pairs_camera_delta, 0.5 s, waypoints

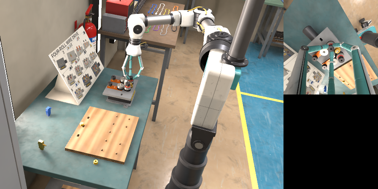R -61 -98 1526, -12 82 56, 16 57 -80, 18, tips 0 -15 199, 15 5 199, -12 11 199. Camera 918, 12 -81 -57

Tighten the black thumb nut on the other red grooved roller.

position x=+0 y=+0 z=+0 rotation rx=+0.2 ry=-2.1 rz=-1.5 grip=+4 thumb thumb_x=+0 thumb_y=-2 thumb_z=+0 index index_x=+2 index_y=+2 index_z=+0 middle middle_x=-3 middle_y=+0 middle_z=+0
